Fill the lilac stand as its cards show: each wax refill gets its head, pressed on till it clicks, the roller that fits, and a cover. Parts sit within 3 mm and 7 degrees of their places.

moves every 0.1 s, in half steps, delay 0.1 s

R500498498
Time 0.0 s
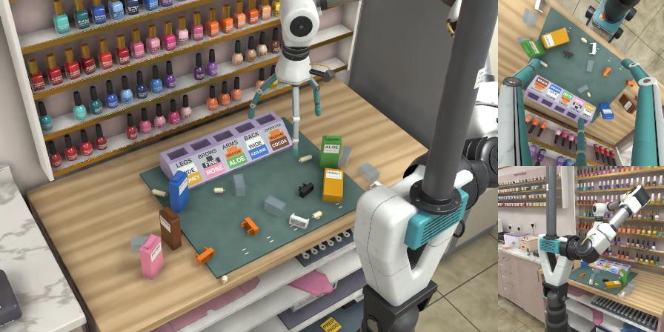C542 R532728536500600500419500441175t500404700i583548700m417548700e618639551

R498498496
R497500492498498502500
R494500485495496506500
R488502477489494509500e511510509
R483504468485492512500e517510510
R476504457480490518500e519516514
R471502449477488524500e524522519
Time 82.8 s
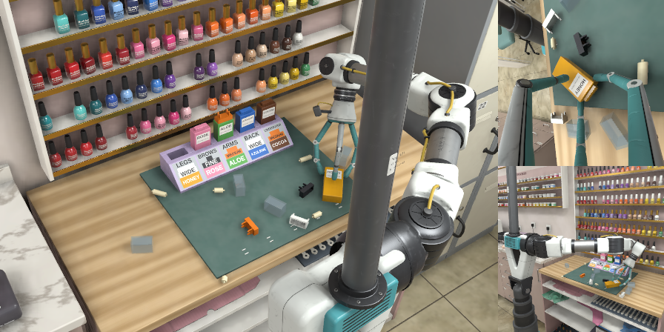C542 R570784556492584446511554583059t500465700i531518700m469518700e620698517

R497442474i497500500
R496440463504500498500t500501500m504499500
R495444451517500496500i496499499m504498499
R494448441531500495500i495498499
R491456433541500494500i495497499m504497499
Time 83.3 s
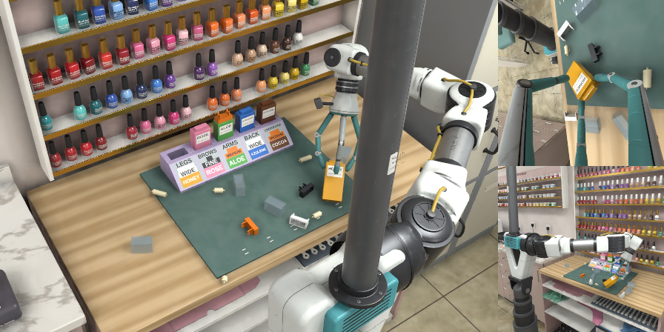C542 R569773550494588453512547588058t500466700i532519700m470518700e631694512

R490464428545500495500
R489474430545500495500i494496499
R489482430543500495500
R489488432541500494500i493497499
R491494435537500496500
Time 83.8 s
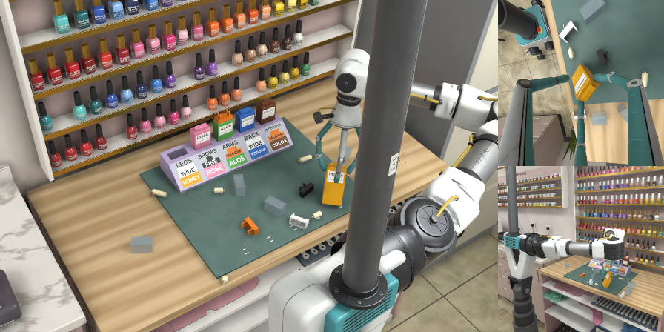C542 R568769538498599485513515598057t500466700i531517700m470517699e647696500

R490498439528500497500i493498499m504499500
R492500447520500498500i492498499m505499500
R494502463512500497500
hold
hold
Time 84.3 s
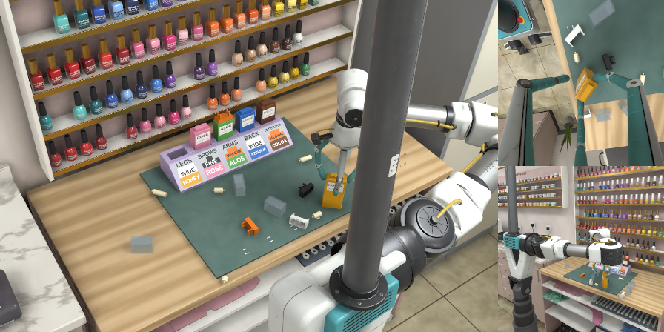C542 R566768530500600501513499599056t500466700i530516699m469517700e652699496

Ri492499499m506499499
hold
Rm507499499
Rt500494500i497502499m501502499
Rt500491500i501504499m497504499
Ri502505499m496505499
Ri503503500m496503500
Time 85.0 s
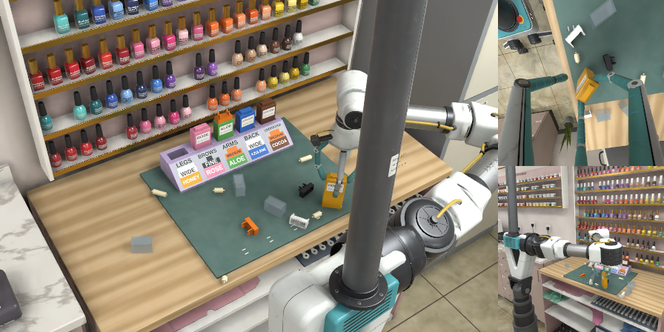C542 R566769529500600501513499599065t500459700i531520699m467520699e652699496

Ri503502501m496501501
R500496498i504500501
R502498504
R503502512
R502504522500498500500
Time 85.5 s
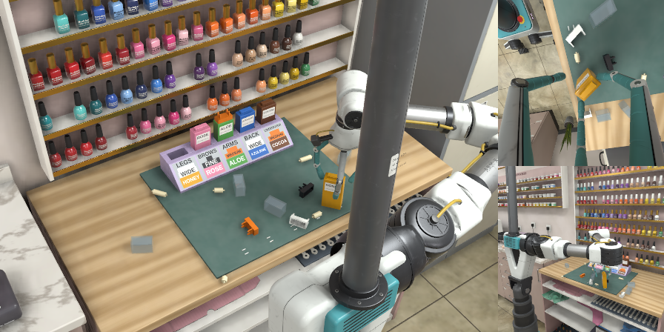C542 R567769530500600501513499599073t500458700i537522700m463522700e652699496

R503506526
R502504522t500505500i496497500m505497500
R501502512m509494500
Rt500505500i496497500m504497500
Rt500505500i496497500m504497500
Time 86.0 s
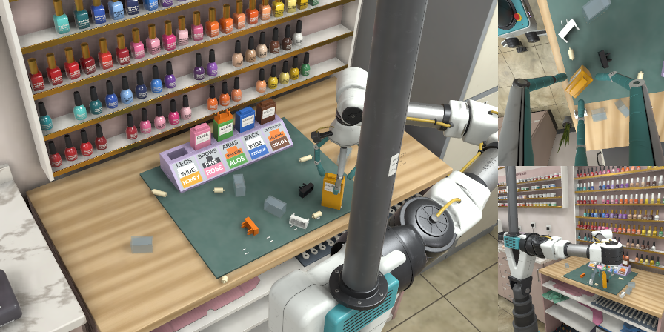C542 R567770535500600500512500599062t500462700i533519700m469518700e651698497

Rt500505500i495497500
Rt500504499i494497499m507496499
Rt500501500i498499500m501499500
hold
Rt500505500i496498500m504498500
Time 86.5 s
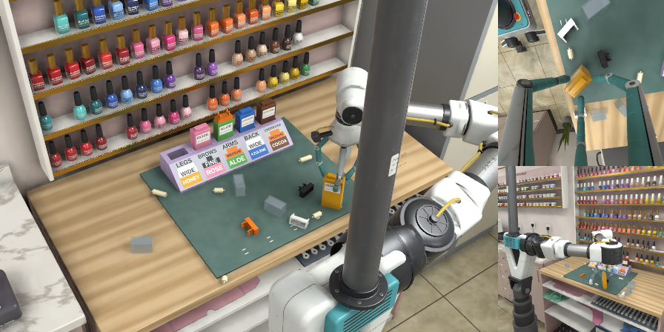C542 R567770535500600501512499599051t500467699i528516700m473515700e651698497

Rt500511500i491495500m510495500
Rt500512500i490494500m511494500
Rt500498500i490493500m511494500
Rt500503499i497497499m503498499
Rt500511497i493495497m506495497
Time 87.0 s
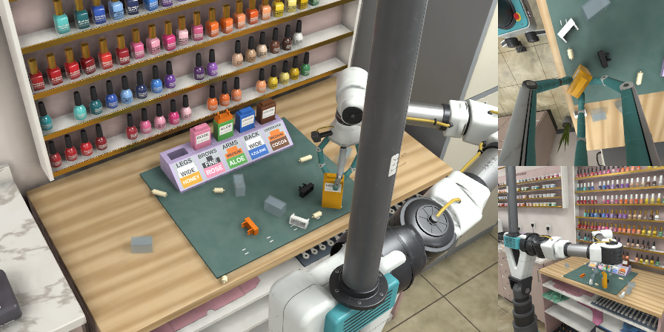C542 R567770535500600501512499599031t500472700i517511700m485509700e651698497

Rt500518496i486491494m513492494
Rt500517495i483488492m516489492
R500488498t500517495i485487494m515486493
R500476498t500518495i492489497m511486495
R488454499500498500500i494489497m508486496
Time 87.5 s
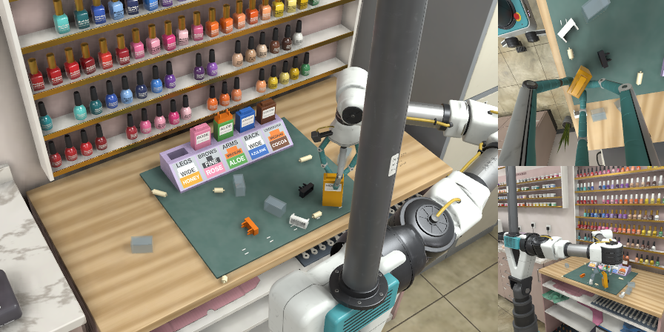C542 R567769535500600501512499599022t500476699i510510697m491510697e651698497

R466430502500492500500
R435408507500486500500m507485495
R408396512500480500500e426442556
R385392518500476500500e409428563
R373394521502474500500i495489497m506484496e395422561
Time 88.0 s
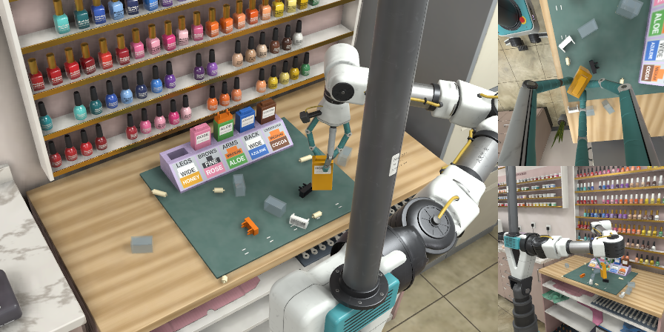C542 R553752537500600500502500600022t500476699i510510697m491510697e639689506

R365402522502474500500
R361408523502472500500
R359416525500472500500
R354424527500470500500
R352432528502470502500t500519494i497489497m505483495e356450527
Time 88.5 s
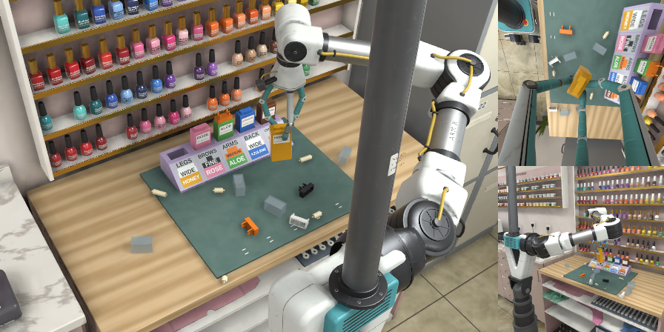C542 R524733543500600501481499598022t500476700i510510697m491510698e610674517

R348440530502470502500e351458518
R346450534504470502500t500518495i490490495m511489495e346466510
R343466538502470500500e339480501
R345488542502470500500
R346510546502470500500
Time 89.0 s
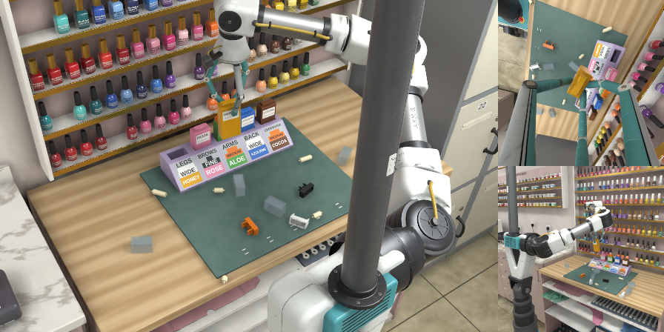C542 R491724551500600501460500592022t500476699i509510697m492510697e576667519

R358540549504474502500
R372572549504478502500
R398596547504484502500e372562478
R427606543504488500500m509487495e398562479
R454596533
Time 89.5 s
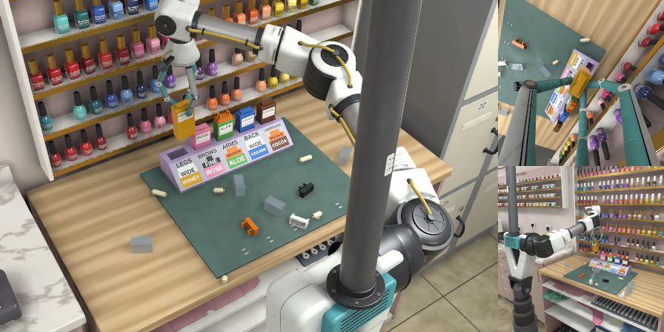C542 R464739561500600501446499584021t500476699i509510697m492510697e544677514

R476574522
R489546511
hold
hold
R500498496
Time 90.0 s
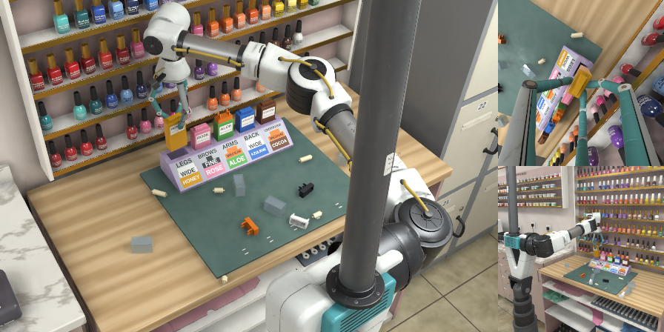C542 R461750565499600502445498583021t500476699i509510697m492510697e540682513

Ri492489496m508486495
hold
R500500496
R502508496500500502500
R502518498498500504500
R502524498
R502526498498502502500
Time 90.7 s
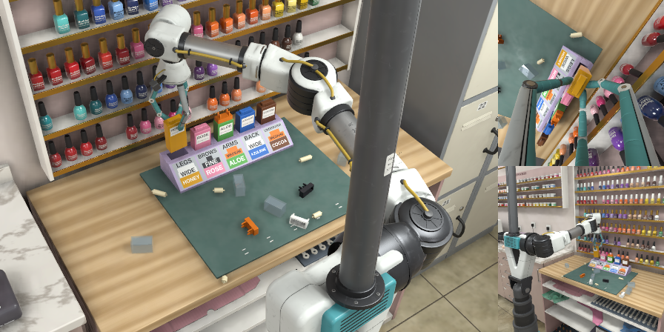C542 R461752565498600502445498583021t500476699i509510697m492510697e541684514

R500522496
R500516496
R502516496
R502518496
R500524496
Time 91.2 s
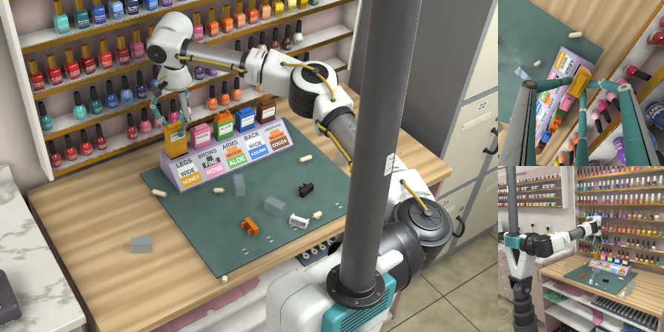C542 R461757565498600501446498584021t500476699i509510697m492510697e542687515

R500530496i493489496m508485495
R498534496
R500534496
R500532496e494516499
R500526496
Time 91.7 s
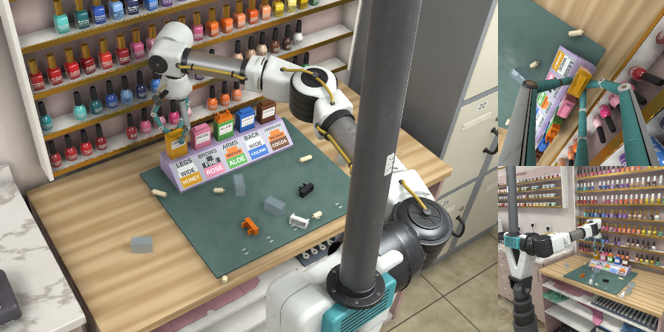C542 R461764565498600501446498584021t500476699i509510697m492510697e542690516

R499522494
R499516494
R499510492
hold
R499502492
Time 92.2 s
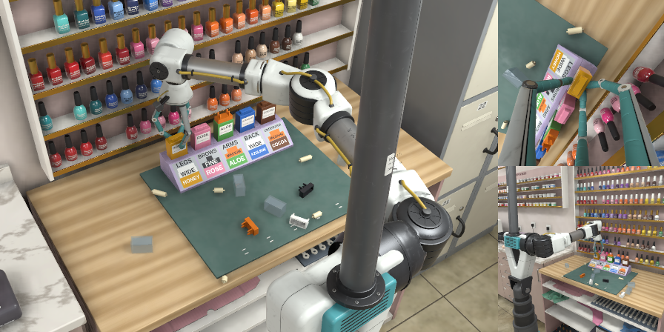C542 R461768566498600501446498584021t500476699i509510697m491510697e542691516

hold
hold
hold
R500496496
hold
hold
hold
R500496496t500518495i494488497m508484495
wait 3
Rt500513496i496492497m507490496
Rt500504499i499497499m502497499
R500498496t500499500i501500500m499500500
Rt500499500i501500500m498500500
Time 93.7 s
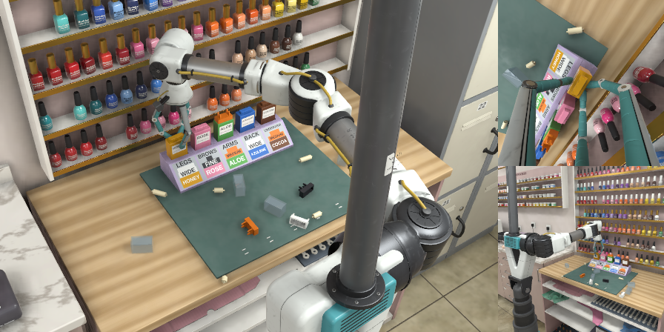C542 R461768566498600501446498584025t500474699i510511697m490512698e542691516

Rt500498500i502501500m498500500
Rt500498500i503501500m498500500
Rt500494500i510503501m491503501
Rt500494500i513504501m484505501
Rt500497500i511503501m486504501
Rt500501500i507501501m493501501
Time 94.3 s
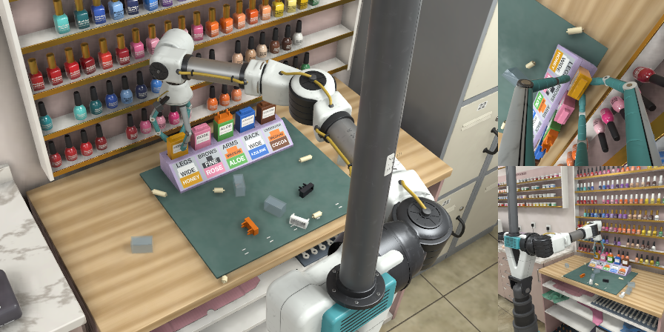C542 R461768566498600501446498584047t500467699i523516698m475516699e542691516

R500494496
R501484494
R499468492
R499438492
R501416494
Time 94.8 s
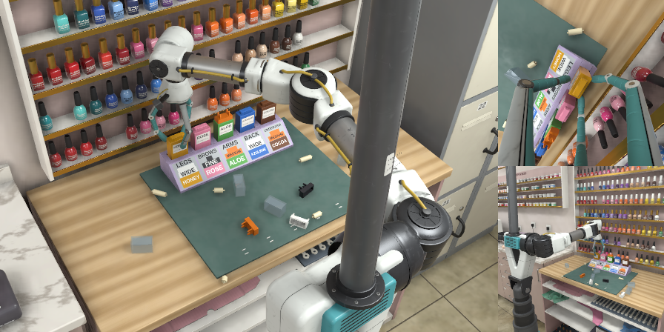C542 R461764565498600501446498584049t500469699i526515699m473516700e542689515

R507408493
R519420492500498500500t500503500i498499500m502498500
R552444487500496500500t500504499i496497499m505497498e560466519
R585468481500492500500t500509498i489493498m511493497
R622494473500490498500t500502500i498499500m503498500
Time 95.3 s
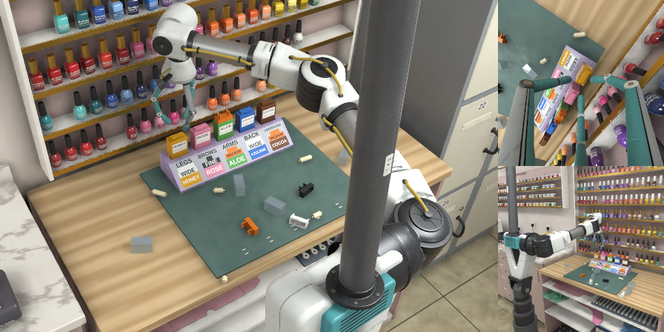C542 R468749564498600501444498583036t500474698i521512698m479512698e551681518

R642512467498488498500t500497501i504502501m496502501
R652526466498488498500m494504502
R652534466498488500500e665514514
R651540464498488500500
R649546464498488498500
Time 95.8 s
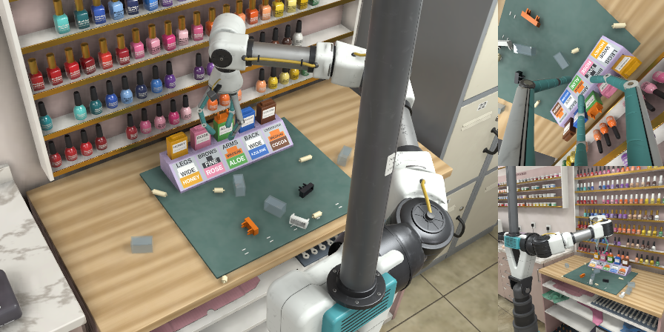C542 R500754558498600501437498578044t500471699i524514699m476514700e587683523

R649552464498488498500
R647556465498488498500
R644562467498488498500
R638566468498488498500e625534459
R622568471498490498500e605534459
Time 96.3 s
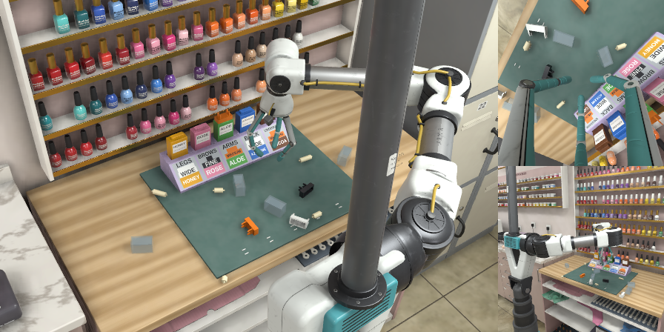C542 R531767552499600501430499572044t500471699i525514699m476514700e618691518

R599566474498492498500
R566556481500494498500
R537542490
R517524494
hold
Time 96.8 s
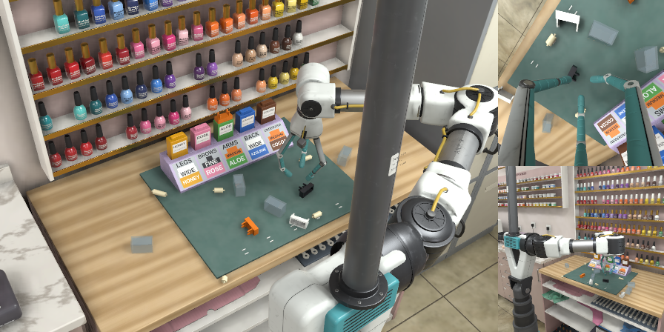C542 R546779549499600500427499569044t500471699i525514699m476514700e630696512

hold
hold
R500506498500498500500
R500516496
R500526496
R500528496
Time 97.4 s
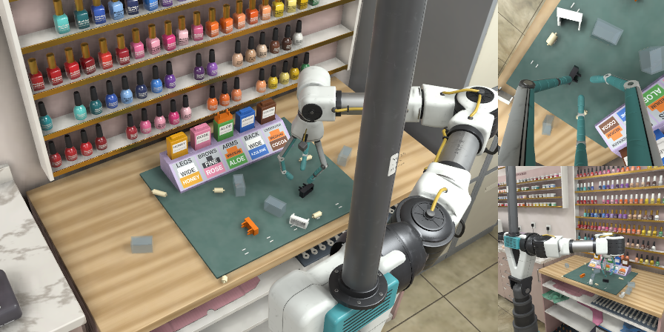C542 R546781548499600500427499568044t500471699i525514699m476514700e630697512

R500524496
R500516498500500500500
R498510498
R500504498
R503502494
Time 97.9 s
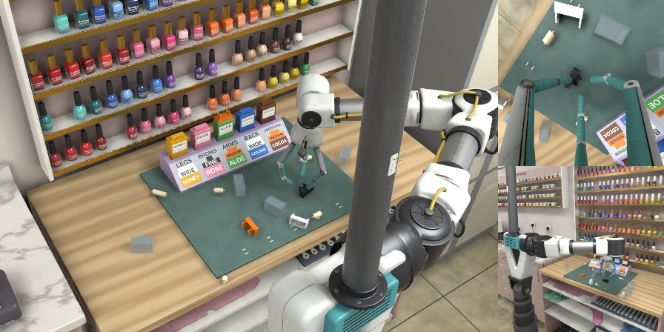C542 R546785548499600500427500568044t500471699i525514699m476514700e630698513

R507502491
R509502487t500500501
R512502485
R512504485500500500500
R511504487t500501500
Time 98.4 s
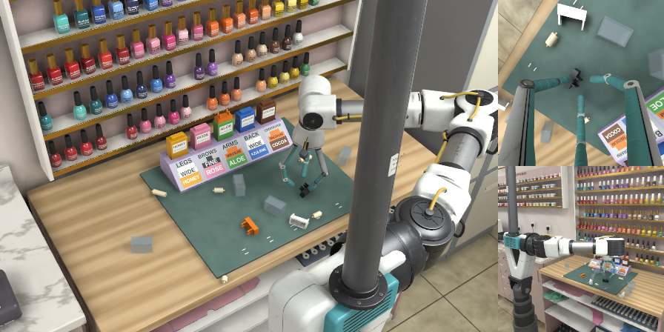C542 R548786547500600500427500568044t500471700i525514699m476514700e632698511

R509504487t500501500
R509504489
R509506489
R509508487t500501500
R512508485
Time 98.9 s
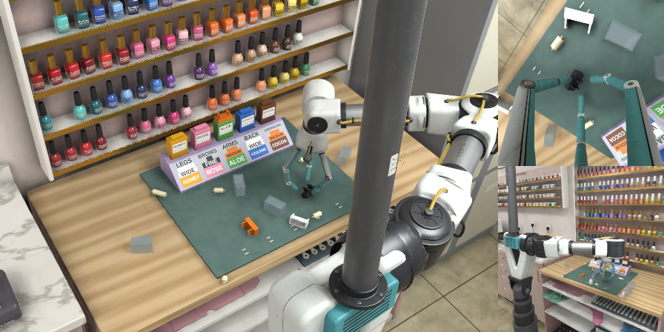C542 R550787545500600500427500568044t500471700i525514699m476514700e634699510

R514510483t500502500
R514510485504500504500t500500499
R509510489507500507500
R505506492507500507500t500499500
hold
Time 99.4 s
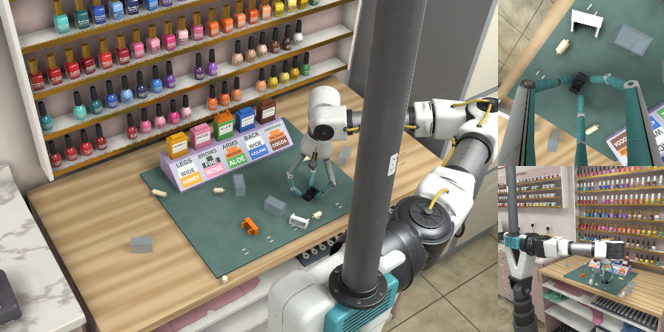C542 R552790543497600502427497568044t500472699i525514699m476514700e639700507

hold
hold
Rt500502500i498499501m501499500
R498498498502502502500t500507499i492496499m508495498
Rt500520494i476487492m525485491
Rt500534487i460477480m541476480
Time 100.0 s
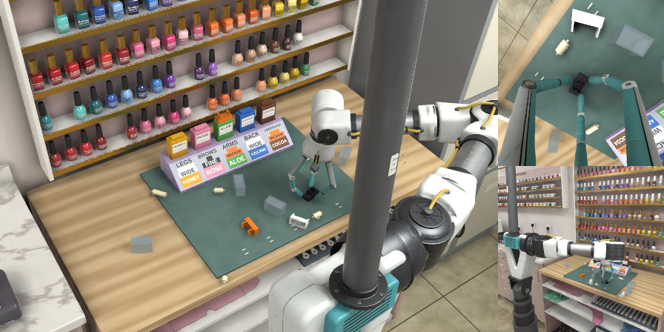C542 R552790543495600504427494568024t500479698i514509697m486509697e640701506

R500498496t500539483i457474475m543474475
R500496496t500540482i472475482m528474482
R500484496t500539483i467475479m533474479
R496468498
R477444504500502500500m533474478
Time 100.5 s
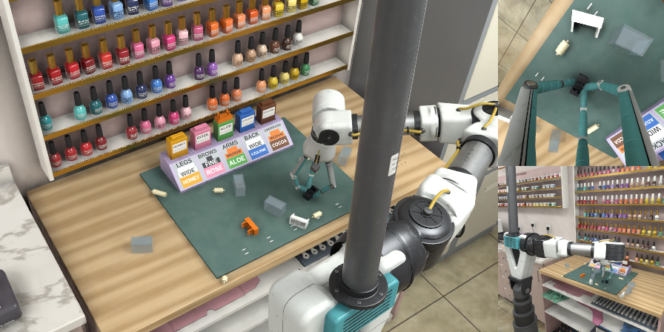C542 R552788542495600504427494568012t500481697i504509694m497509694e640700506

R450424513500506498500e463472526
R417412523498508498500t500538484e431462545
R390410533498510498500e404454556
R371416537498512498500
R363422542500514498500
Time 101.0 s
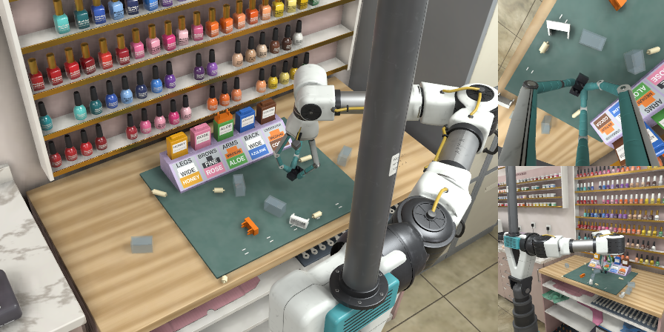C542 R535772548496600503431495573012t500481697i504509694m497509694e624693515

R358428545500514500500
R358434547500512500500
R358440551500512500500e352466528
R358446553500512500500e343470519
R357450559500512500500e336478509
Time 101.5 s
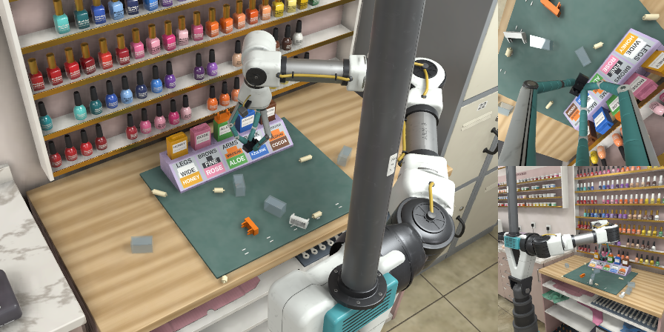C542 R505759559498600502439497579012t500481697i504509694m497509694e592685523

R360456564500512500500e331486496
R374470565502510500500e332498488
R393480565502508500500e344508477
R424492554e374510474
R451498541e412514477
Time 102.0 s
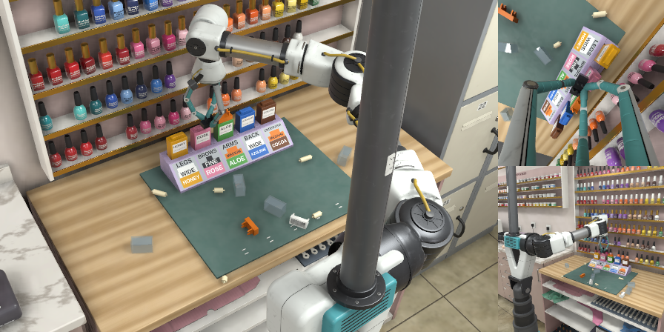C542 R479753572499600501444498583012t500481697i504509694m497509694e558684520

R478500522
hold
hold
hold
hold
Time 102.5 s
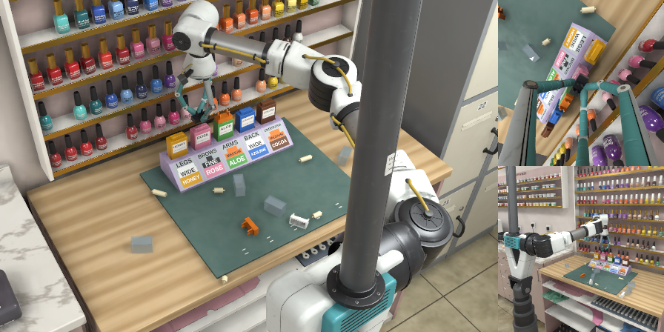C542 R476753576498600502444497583012t500481697i504509694m497509694e552684519

R500508500502506500500
R500518500502510500500
R500526500502510500500
R500526498
R500522496500504500500
